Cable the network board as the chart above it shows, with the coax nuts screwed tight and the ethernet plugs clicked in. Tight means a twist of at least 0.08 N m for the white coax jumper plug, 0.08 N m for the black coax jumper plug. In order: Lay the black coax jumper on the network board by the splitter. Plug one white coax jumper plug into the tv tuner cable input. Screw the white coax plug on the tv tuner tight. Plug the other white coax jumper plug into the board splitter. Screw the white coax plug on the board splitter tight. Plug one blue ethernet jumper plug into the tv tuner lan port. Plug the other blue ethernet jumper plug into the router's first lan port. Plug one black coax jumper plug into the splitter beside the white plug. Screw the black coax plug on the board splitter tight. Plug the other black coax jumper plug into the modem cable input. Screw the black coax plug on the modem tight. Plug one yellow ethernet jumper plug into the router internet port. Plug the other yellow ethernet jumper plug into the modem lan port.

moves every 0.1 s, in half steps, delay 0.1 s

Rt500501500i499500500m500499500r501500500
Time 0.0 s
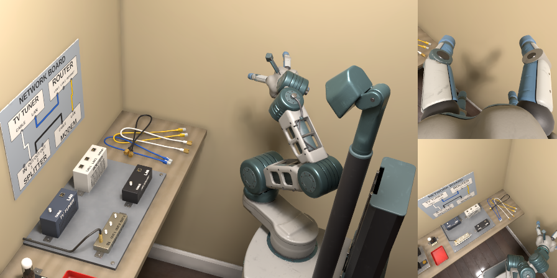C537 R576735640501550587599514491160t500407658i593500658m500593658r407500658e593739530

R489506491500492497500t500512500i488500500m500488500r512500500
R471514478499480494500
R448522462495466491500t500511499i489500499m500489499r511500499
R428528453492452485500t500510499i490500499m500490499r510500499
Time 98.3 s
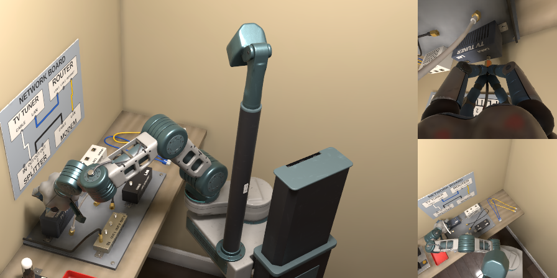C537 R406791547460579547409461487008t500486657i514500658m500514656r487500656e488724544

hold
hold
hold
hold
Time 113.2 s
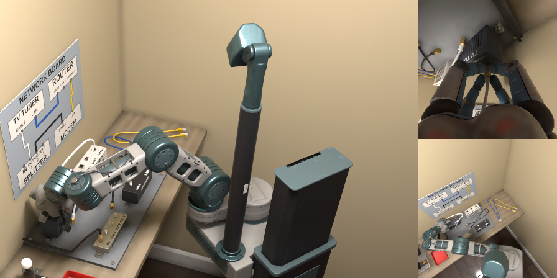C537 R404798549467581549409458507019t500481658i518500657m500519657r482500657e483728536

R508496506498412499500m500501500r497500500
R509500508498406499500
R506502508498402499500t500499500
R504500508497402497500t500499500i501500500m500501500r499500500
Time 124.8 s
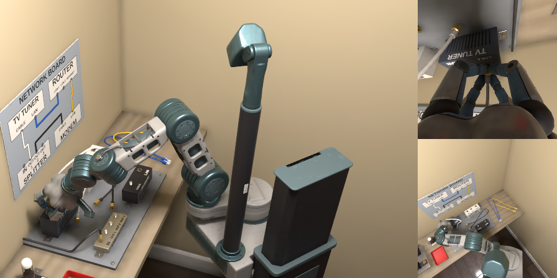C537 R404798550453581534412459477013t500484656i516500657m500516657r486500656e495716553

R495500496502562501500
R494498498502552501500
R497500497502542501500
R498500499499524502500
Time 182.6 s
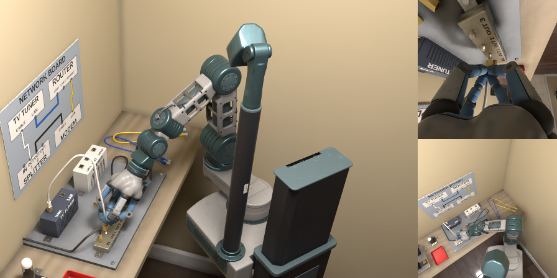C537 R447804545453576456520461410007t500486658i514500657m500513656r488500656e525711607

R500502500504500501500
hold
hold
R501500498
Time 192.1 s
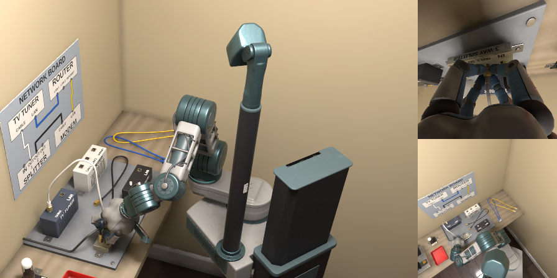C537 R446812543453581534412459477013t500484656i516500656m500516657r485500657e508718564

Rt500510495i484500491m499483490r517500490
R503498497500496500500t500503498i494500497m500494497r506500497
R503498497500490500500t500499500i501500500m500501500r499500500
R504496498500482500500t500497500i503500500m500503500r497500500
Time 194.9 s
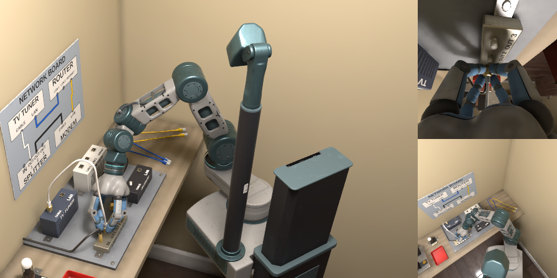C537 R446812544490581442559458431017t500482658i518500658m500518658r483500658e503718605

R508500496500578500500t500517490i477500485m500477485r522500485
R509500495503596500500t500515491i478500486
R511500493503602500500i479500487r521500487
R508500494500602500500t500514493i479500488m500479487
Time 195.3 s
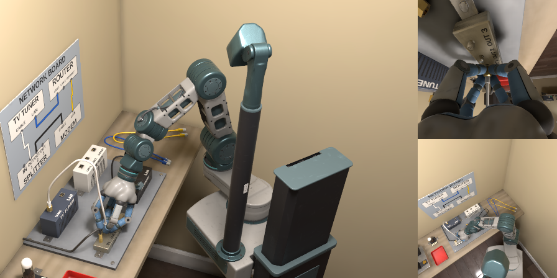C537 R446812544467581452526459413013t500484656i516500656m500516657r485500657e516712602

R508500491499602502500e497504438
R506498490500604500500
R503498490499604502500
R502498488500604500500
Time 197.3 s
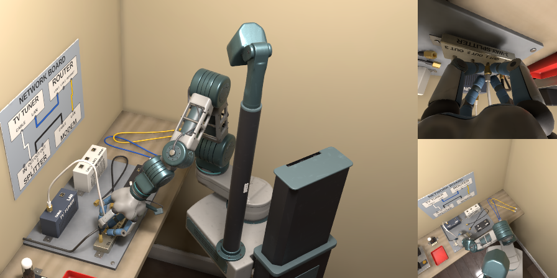C537 R447811543443581488458459419022t500479657i521500657m500520657r479500657e517712590

R495498509500394500500i501500500m500502500r499500500
R492496509497394500500t500499500
R488498508497394500500t500498501m500501501r498500501
R486504507498394499500i501500501m500501501
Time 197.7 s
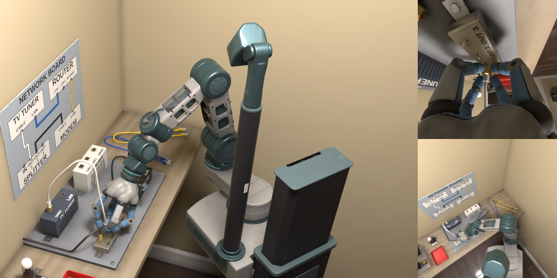C537 R447811543468581452527459413025t500478657i522500657m500522657r479500657e517712603

R489508507498416499500
R493508505498458499500
R499504502500488500500
R502500501
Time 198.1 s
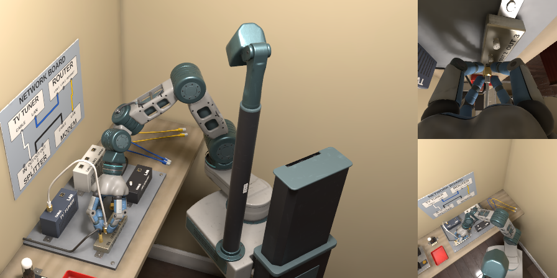C537 R446812544494581442564459436027t500477657i523500658m500523658r477500658e501719605

hold
Rt500505500i494500500m500495500r506500500
R500500500500504500500
R500500500500506500500t500505500i494500500m500494500r506500500
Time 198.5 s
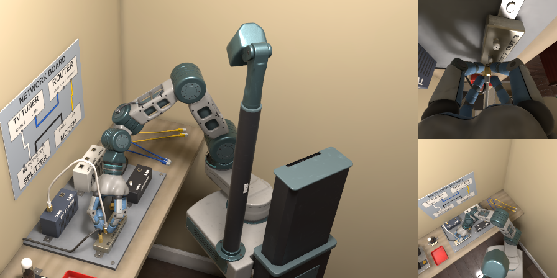C537 R446812544494581442565459436025t500478658i522500658m500522658r478500658e501719605

R500500500500508500500t500505500i494500500m500494500r505500500
R501500498500516500500t500503498i494500497m500495497r505500497
R504500498500528500500t500509495i485500492m500487492r514500492
R505500497500548500500t500514492i477500486m500479487r522500487
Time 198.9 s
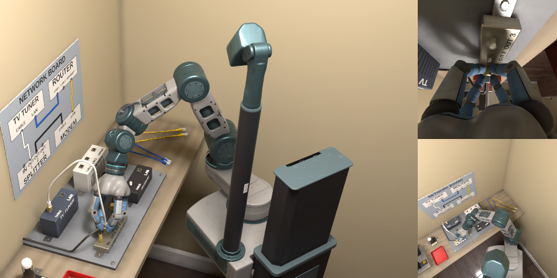C537 R446812544488581443558459429016t500482658i517500658m500517658r483500658e503718605

R507500495501576498500t500515492i476500485m500478487r523500486
R509500495501596498500
R508500494500602500500
R508500494500602500500
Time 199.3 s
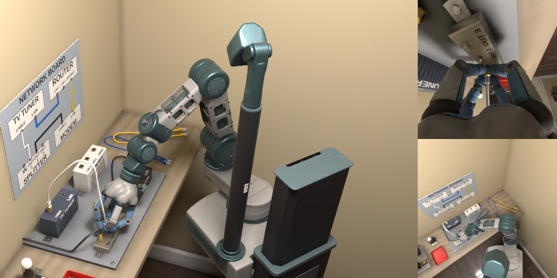C537 R446812544459582459509459409013t500484656i516500657m500516657r485500657e516713603

R506500492500602500500
R503498490500604500500
R502498488500604500500
R501498490499604502500
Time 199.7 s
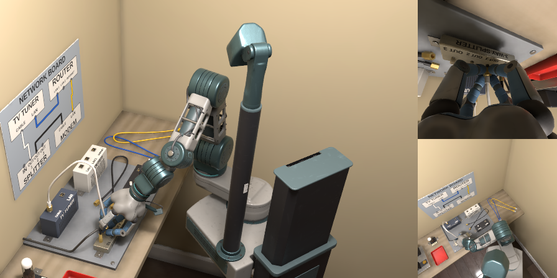C537 R446812543442582498445459427013t500484656i516500657m500515656r485500657e516712589

R499500489502604501500
R499498492503582500500
R501498493500542500500
R503498497
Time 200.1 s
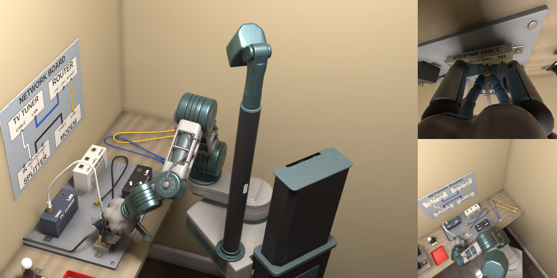C537 R446812543452581534412459475013t500484656i516500657m500515656r485500657e509717565

hold
hold
R503498497500496500500t500507497i488500494m500489495r512500494
R503498500500492500500t500500501i501500500m500499500r501500500
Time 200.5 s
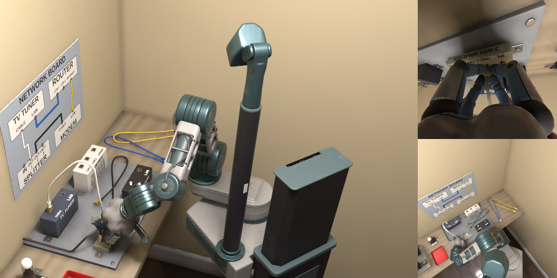C537 R446812543453581534412459477013t500484656i516500657m500515657r485500657e508718564

R503496500500482500500t500498500i502500500m500502500r498500500
R503496500501470498500t500496499i504500499m500504499r496500499
R502494504500440500500i503500499
R502494510500410500500i503500500
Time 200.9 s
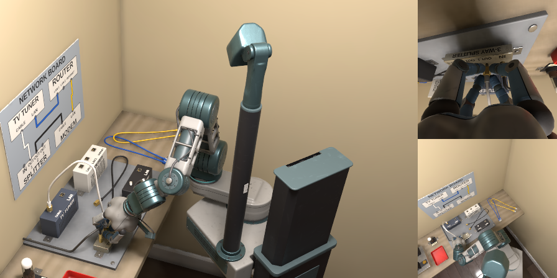C537 R446811542447581525418459461019t500480656i519500657m500518657r481500657e510716568

R504496514500396500500t500499500r499500500
R502500510501394498500m500501500
R499502507500394497500i502500500r498500500
R495500509498394499500m500502501
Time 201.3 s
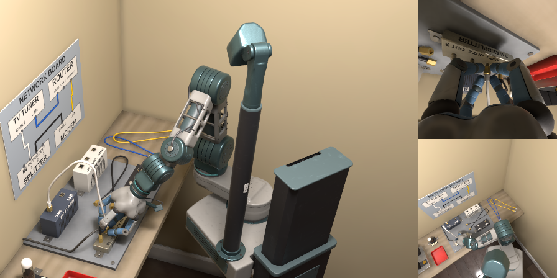C537 R447811543445582483467460415022t500479656i521500657m500520656r480500657e518711592

R494498510497394500500t500499501m500502501r498500501
R491496508497394500500m500502501
R488500505498394499500t500499501r499500501
R488506508498400499500
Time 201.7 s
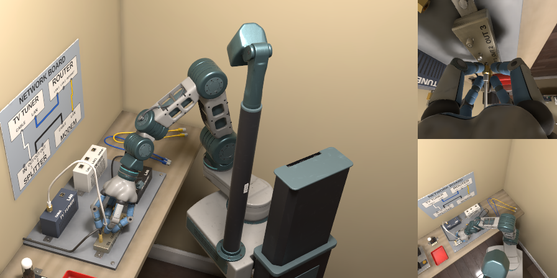C537 R446811543473581449536459416025t500478657i523500657m500522657r478500657e515713603

R492508506498436499500
hold
R502502501500496500500
Rm500501500
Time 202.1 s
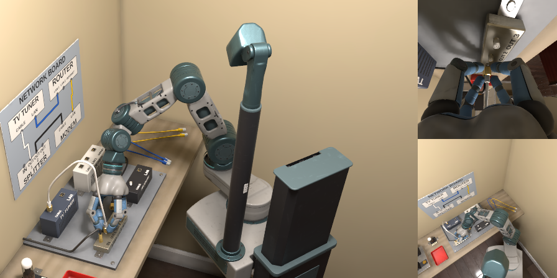C537 R446811544494581442565459436026t500477657i523500657m500522657r477500658e501718604

hold
hold
hold
R500500500500502500500t500505500i491500500m500491500r505500500
R500500500500504500500
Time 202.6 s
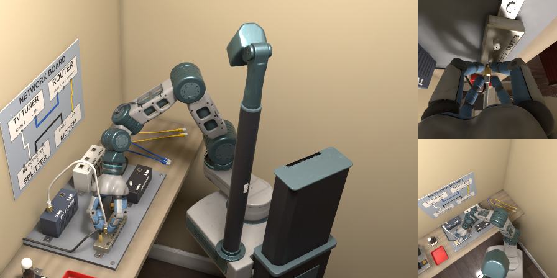C537 R446812544494581442565459436027t500477657i523500657m500523657r477500658e501718605

R501500498500508500500t500505500i496500500m500495500r505500500
R501500498500512500500i501500500m500501500r505500500
R501500498500520500500t500504498i494500497m500494497r505500497
R504500498500534500500t500509495i484500492m500485492r512500493
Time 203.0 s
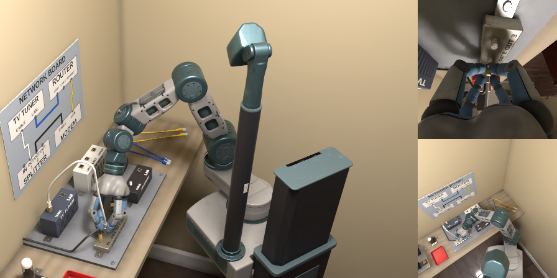C537 R446812544491581442562459433017t500482658i518500658m500517658r482500658e503717605

R507500498500564500500t500511494i481500490m500481490r515500491
R509500495501590498500t500511494i481500490m500481490r516500491
R511500493501600498500t500512494i479500489m500479489r518500490
R509500492500602500500t500513493i478500487m500477487r520500488
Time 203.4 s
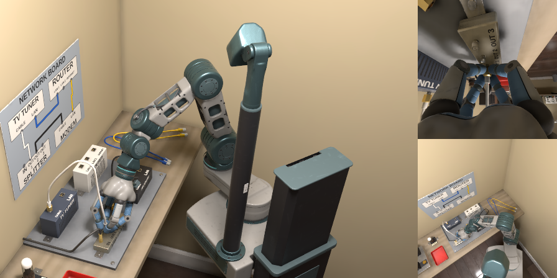C537 R446812544467581452526459413014t500483657i516500657m500516657r484500656e514713603

R506500492500602500500t500514492i477500486m500477486r521500487
R505498491500602500500e483508423
R503498490500604500500r521500488
R502498488502604501500
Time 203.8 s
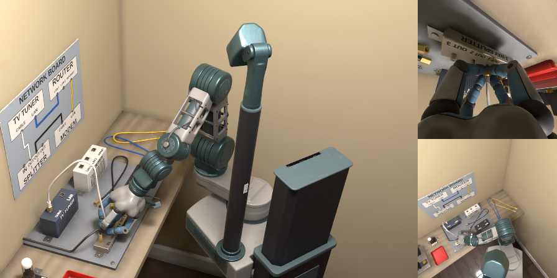C537 R446812543444582487459459418013t500484656i516500657m500516657r485500656e517711592

R499498489502604501500
R499498489500598500500
R501498493500562500500
R501498496500524500500
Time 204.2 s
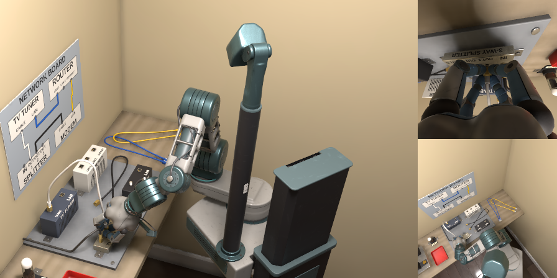C537 R446812543450581529415459468013t500484656i516500657m500515657r485500656e510717567

hold
Rt500511495i480501489m501480489r517501491
Rt500506497i487500494m501487494r510500495
R501498498500496500500t500502499i496500498m500496498r504500498
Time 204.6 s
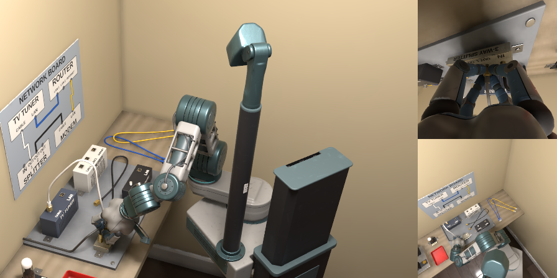C537 R446812543453581534412459477013t500484656i516500657m500515657r485500656e508718564

R503498500500492500500t500499500i501500500m500501500r499500500
R503496500500482500500t500497500i503500500m500503500r497500500
R503496500500468500500t500497499i503500499m500503499r497500499
R503494505500440500500r498500499
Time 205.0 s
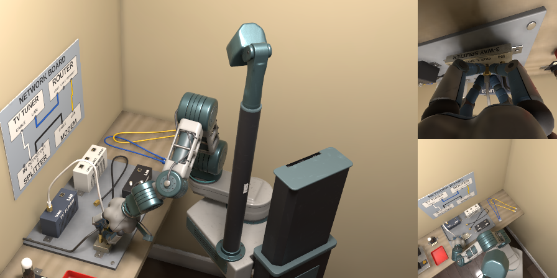C537 R446811542450581529415459468018t500481657i518500657m500518657r482500657e509717566

R502494510500412500500t500499500
R501496514500398500500i501500500m500501500
R501500511500394500500
R501502506501394498500t500501500
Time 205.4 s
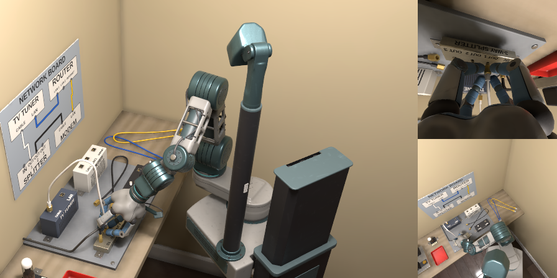C537 R446811543442581499444459428021t500479656i520500657m500519656r480500656e516712586

R496500507501394498500t500500501i502500500m500503500r499500500
R492498509498394499500t500499501m500503501r498500501
R490496509497394500500
R488500508497394500500t500499500
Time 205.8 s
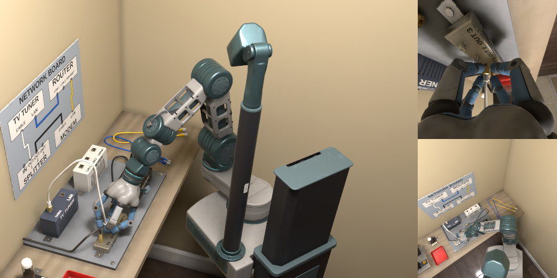C537 R447811543463582456519460410024t500479657i522500657m500522657r479500657e518712602

R486506507498400499500
R491508505498436499500
R497506503498476499500
Rt500499500i501500501r499500500
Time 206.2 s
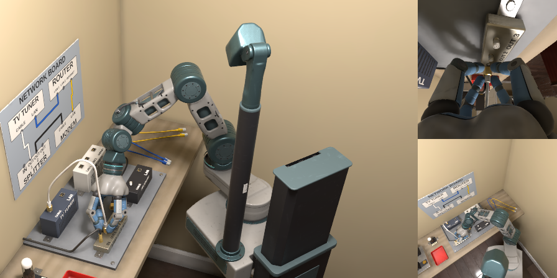C537 R445811544493581442564459435025t500478657i522500657m500522657r478500657e502718605

hold
hold
hold
R500500500500502500500t500504500i495500500m500495500r504500500
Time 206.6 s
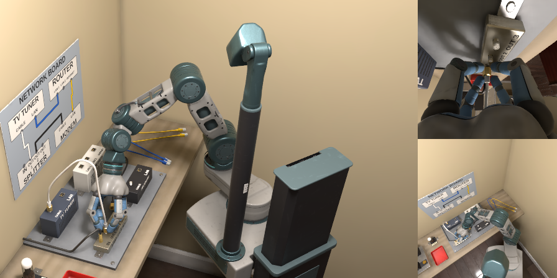C537 R446812544494581442564459436026t500477657i523500658m500522657r478500657e501718605

R500500500500504500500
R500500500500506500500t500504500i494500500m500495500r504500500
R503500500500510500500t500504500i494500500m500495500r504500500
R503500500500522500500t500499500i495500500m500495500r504500500
